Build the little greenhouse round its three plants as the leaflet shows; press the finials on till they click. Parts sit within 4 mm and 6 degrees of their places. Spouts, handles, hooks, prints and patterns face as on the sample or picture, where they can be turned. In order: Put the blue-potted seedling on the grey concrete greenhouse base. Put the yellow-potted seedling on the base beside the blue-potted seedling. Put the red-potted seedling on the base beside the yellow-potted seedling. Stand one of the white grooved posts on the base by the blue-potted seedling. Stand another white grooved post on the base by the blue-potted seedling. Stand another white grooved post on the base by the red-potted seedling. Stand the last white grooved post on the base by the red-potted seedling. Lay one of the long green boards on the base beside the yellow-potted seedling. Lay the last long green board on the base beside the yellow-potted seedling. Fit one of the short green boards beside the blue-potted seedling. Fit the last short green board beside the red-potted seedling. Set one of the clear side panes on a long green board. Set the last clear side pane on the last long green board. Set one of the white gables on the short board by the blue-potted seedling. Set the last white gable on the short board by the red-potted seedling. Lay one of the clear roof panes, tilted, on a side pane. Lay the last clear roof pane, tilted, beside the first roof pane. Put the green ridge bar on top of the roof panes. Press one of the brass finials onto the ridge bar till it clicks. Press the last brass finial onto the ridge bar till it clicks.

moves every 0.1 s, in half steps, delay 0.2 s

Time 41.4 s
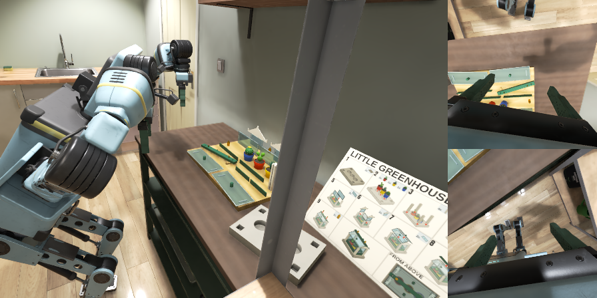C526 R447583418500600500521500402110e436565351 L459577514500600499478501598110e408557559

hold
R500496500 L500496500
R498488499e497488500 L498486499e498490499
R497476500e496476499 L498474499e497476498
R497464500e493464500 L498464499e494464498
R500456500e492456501 L497456500e493458495
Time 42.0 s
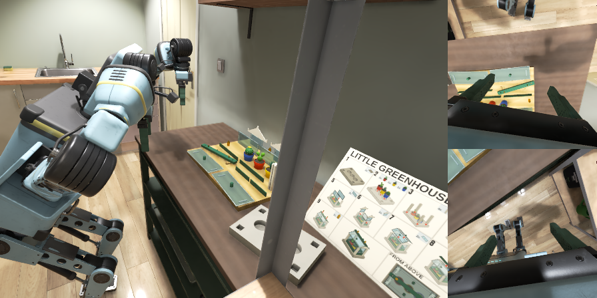C526 R447580417500600500521500402110e436562351 L459573514500600499478501598110e407555559

R500448500e492454504 L500448500501500498500e493454490
R500448500501500498500e492456504 L500448500e493454490
R500456500e493458503 L500456500e493458493
R500458500e494460501 L500460500e495460494
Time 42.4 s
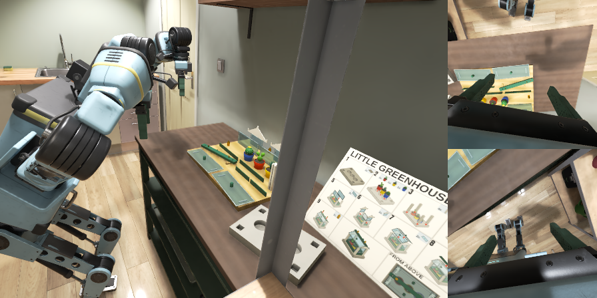C526 R447569417500600501521501402110e434552352 L458563514501600500478501598110e406545557

R500462500e494460501 L500462500e496462495
R500460500e494460501 L500460500e496460495
R500458500e494458501 L500456500e495458494
R500456500e493456503 L500456500e495456494
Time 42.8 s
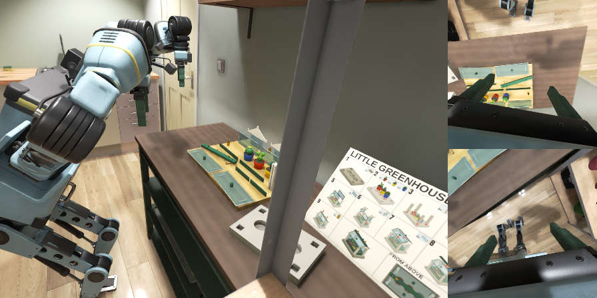C526 R447560417501600501521501402110e433544352 L458554514501600500478501598110e405536555

R500458500e494456501 L500458500e495458494
R500458500e494456501 L500458500e495458497
R500458500e494456501 L500456500e493456495
R500456500e494456501 L500456500e495456494
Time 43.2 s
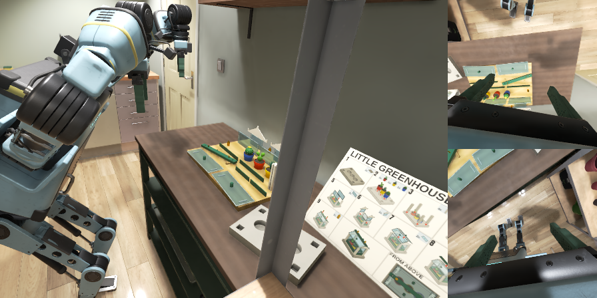C526 R446551417501600501521501402110e431534352 L458544514501600500478501598110e404526554

R500456500e494456501 L500456500e495456494
R500454500e493454503 L500454500e493454493
R500460500e494458501 L501460498e495460494
R502468501e494462498 L503470500e497464498
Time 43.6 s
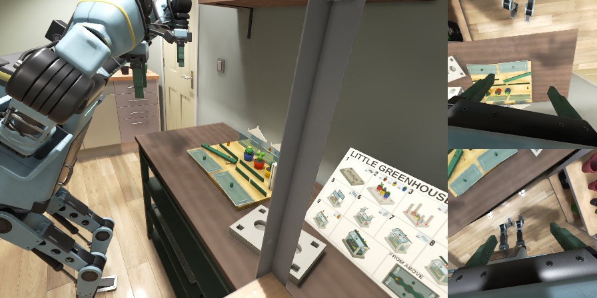C526 R446541417501600501521501402110e430524353 L458534514501600500479501598110e402517552

R504482501e497470498 L504484501499500502500e497474500
R504496501499500502500 L504496501
L503504502
hold
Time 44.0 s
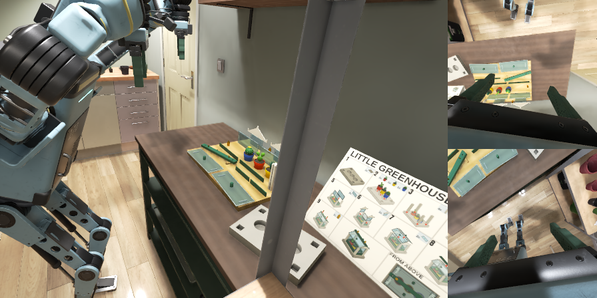C526 R447537418500600500521500402110e429518352 L459530514500600499478501598110e402511552

hold
hold
hold
B503498495
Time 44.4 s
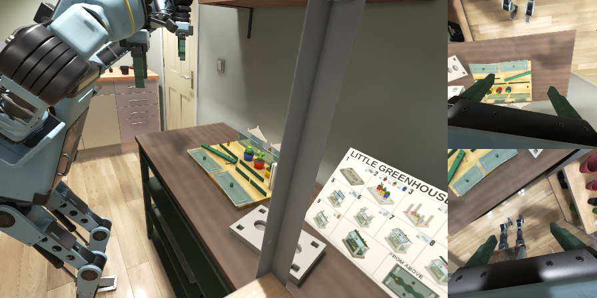C526 R447537418500600500521500402110e430519352 L459531514500600499478501598110e402511552

B509495486
B516490474
B523486462
B529482451
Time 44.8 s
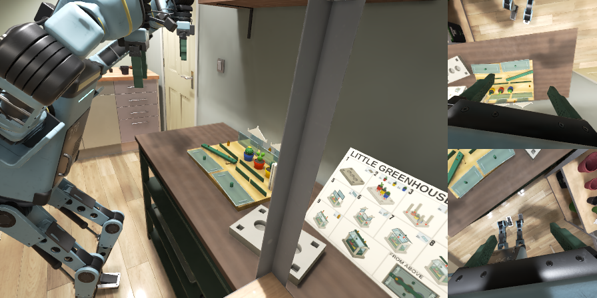C526 R449536413500600500517500401110e429519348 L464530509500600499482501598110e410511548

B535478442
B539474434
B542472428
B544470424
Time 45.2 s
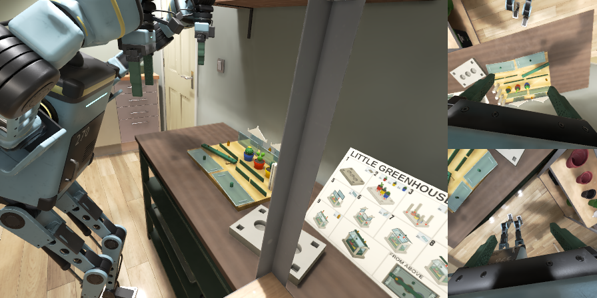C526 R457537390500600500500500400110e426519329 L488531482500600499499501600110e440511530

B545469423
B546469422
B544470424
B542472428
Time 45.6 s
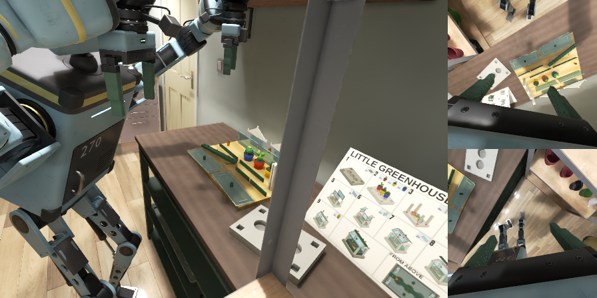C526 R461537355500600500477500403110e417519304 L512531437499600499522501598110e477511496

B539474433
B536477439
B531480448
B524485459
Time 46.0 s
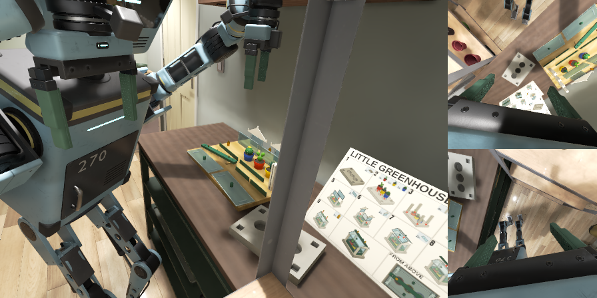C526 R457537325500600500458500409110e404519284 L525531395499600499542501591110e502511460

B518489470
B511494482
hold
hold
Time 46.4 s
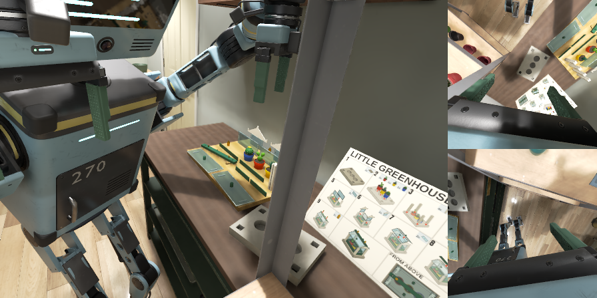C526 R453537311500600501449501414110e396519276 L527531374499600500550501586110e511511441

hold
hold
hold
hold
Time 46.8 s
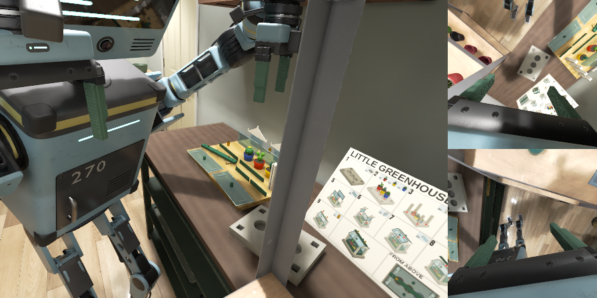C526 R453536313500600500449500414110e396518276 L527530376499600499550501587110e511511442

hold
hold
L502510518500500500462e504500525
L505524538500498500500e507498552
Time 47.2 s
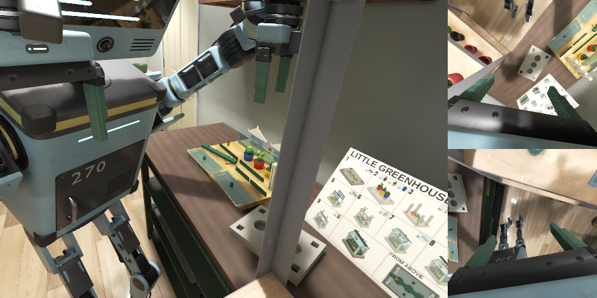C526 R453537312500600500449500414110e396519276 L527531375499600499550501586110e511511442

L507538562500492500500e514508576
L509546577500484500500e518520592
L509552587500478500500e518528599
L509556590500476500500e512532600
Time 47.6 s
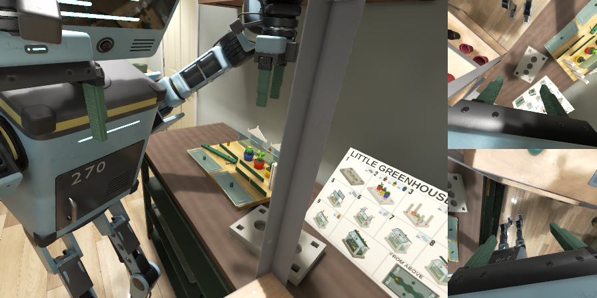C526 R453537312500600500449500414110e396519276 L528538387500600499545501589072e514513456

L511558591500474500500
L511558591500472500500
L511554591499470502500
L511556591500468503500
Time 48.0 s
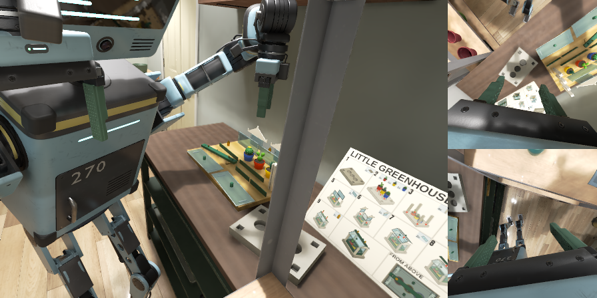C526 R453537312500600500449500414110e396519276 L530550407500600499527501596072e515521478

R500500500 L509556590502468501500
L509556590501466498500
L509554590500466500500
L510556593500464500500
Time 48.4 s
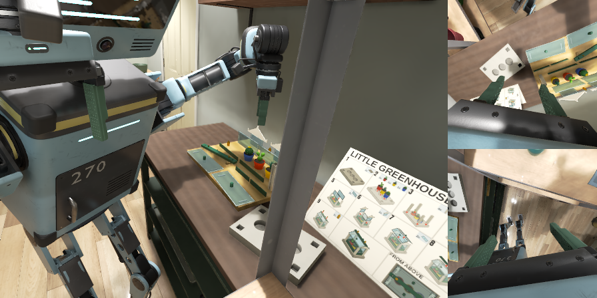C526 R453537312500600500449500414110e396519276 L532563426500600499503501600072e512533497

L511556591500464500500
L509556590502464501500
L509556590502464501500
L509556590500464500500
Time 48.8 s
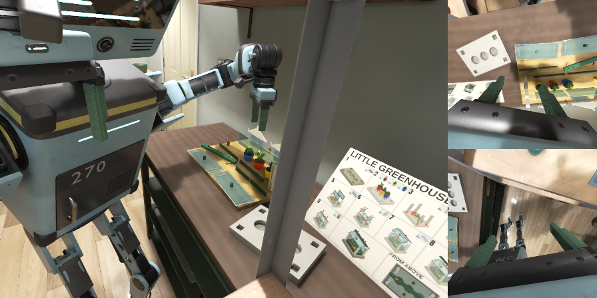C526 R453537312500600500449500414110e396519276 L534575446500600499476501597072e504546513

L509556590500464500500
L511556591500466500500
L511556591500466500500
L511556589500466500500
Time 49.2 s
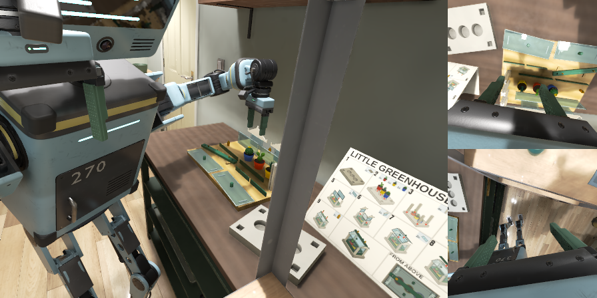C526 R453537312500600500449500414110e396519276 L536587466500600499451501587072e493558525

L509558590502468501500
L509556590503470500500
L511558591501470498500
L511558589500470500500
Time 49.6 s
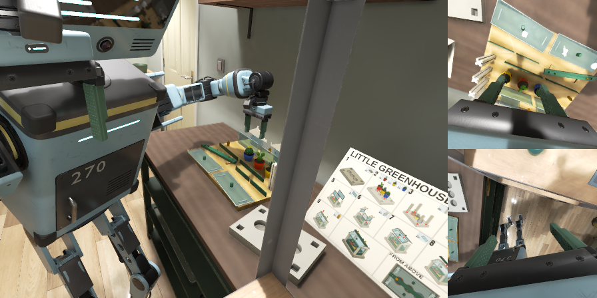C526 R453537312500600500449500414110e396519276 L538600486500600500431500572072e480566532

L511558589500474500500e455522515
L510558586500476500500e463520510
L509558580500480500500e471520506
L508554572501484498500
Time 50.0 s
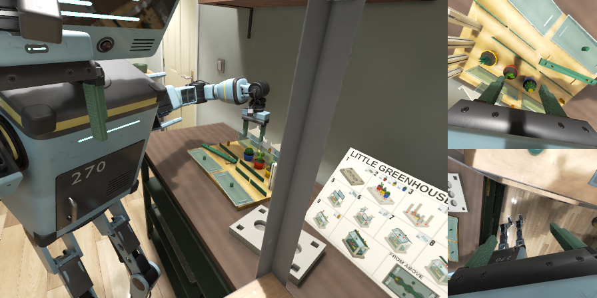C526 R453537312500600500449500414110e396519276 L540613505500600499418500557072e470571535

L507546552501490498500
L504534530
L503516512
hold
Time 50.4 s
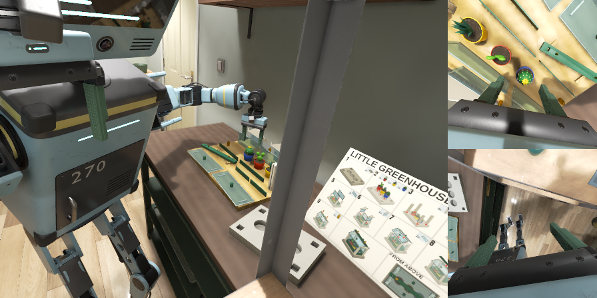C526 R453537312500600500449500414110e396518276 L541623517500600500413500550072e467573536

L500500500
hold
L500502500
L497514500
L495532504
